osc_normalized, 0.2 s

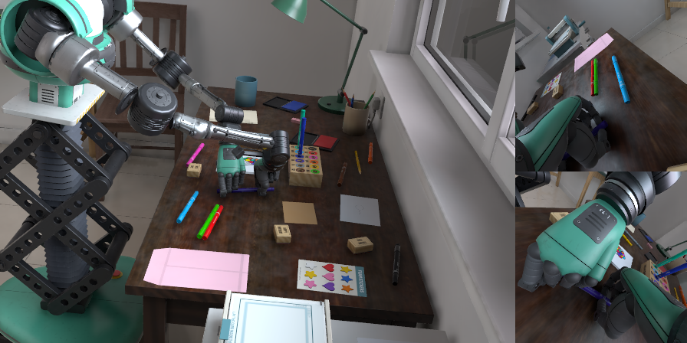R 556 -68 -4, -1 0 -100, -23 97 1, 0, tips 18 39 104, 18 58 106, 7 45 63, -11 43 56, -22 42 51. L 456 -91 -5, 1 2 -100, -16 99 1, 1, tips 19 -35 106, 19 -58 106, 7 -45 63, -10 -43 56, -22 -41 51. Base. Camera 570 -1510 780, -2 90 -44, 100 6 8

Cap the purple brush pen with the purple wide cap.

[0.000, 0.000, 0.000, 0.000, 0.000, 0.000, 1.00, 0.000, 0.000, 0.000, 0.000, 0.000, 0.000, 0.000, 0.000, 0.000, 0.000, 0.000, 0.000, 0.000, 0.000, 0.000, 0.009, 0.006, 0.000, 0.000, 0.000, 0.000, 1.00, 0.011, -0.080, -0.068, 0.017, 0.075, -0.062, 0.000, 0.000, 0.006, 0.000, 0.001, 0.007, 0.000, 0.000, 0.000, 0.000, 0.000, 0.000]
